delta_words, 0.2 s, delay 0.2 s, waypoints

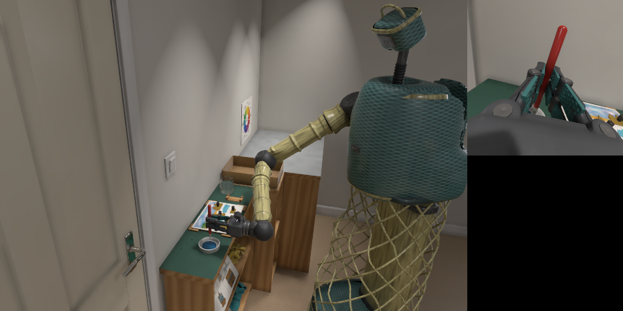R -92 813 1209, -96 -1 27, 27 1 96, 13. Camera 944, 0 38 92, 100 -1 0

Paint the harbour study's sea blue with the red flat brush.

R left 5 down 3 near 17 tipaway 1 close 12
